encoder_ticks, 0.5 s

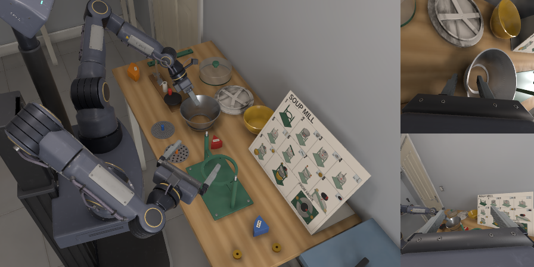R joints 36 -20 -18 127 66 86 68, 316 -275 426, 72 69 -7, 67 -72 -20, 110. L joints 72 51 59 113 116 -29 25, 468 285 65, 40 -38 -83, 1 -91 42, 46. Torso joints 539. Base. Camera 152 -863 1225, 19 63 -76, 96 -28 0
2463,1822,1848,3496,2804,3031,2827,110,2862,2629,2718,3329,3363,1723,2337,46,539,0,0,2048

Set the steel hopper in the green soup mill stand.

2463,1822,1848,3496,2804,3031,2827,110,2859,2629,2716,3329,3362,1724,2340,6,539,0,0,2048
